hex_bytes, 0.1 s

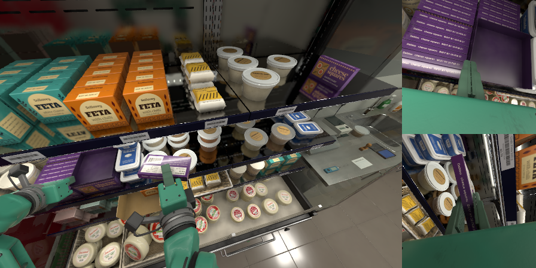R -100 346 184, -37 21 91, 1 -97 23, 18. L -455 459 203, -18 69 70, 97 0 25, 0. Base. Camera 1136, 0 74 67, 100 0 0

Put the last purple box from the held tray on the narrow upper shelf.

6D78477B280B791890DBD800800800800800800FFF800800800
